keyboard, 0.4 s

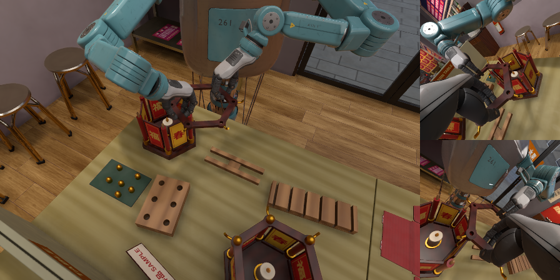R -72 475 448, 0 100 0, 82 -1 57, 15, tips 15 31 124, 24 60 126, 6 61 125. L 57 473 538, 0 100 0, 82 0 57, 15, tips 15 -33 124, 24 -63 125, 7 -63 125. Base. Camera 1500, 2 80 60, 100 -3 0

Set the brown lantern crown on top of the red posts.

R> a26 r8 w16 e6 x15 L> a18 r8 w3 e6 x15
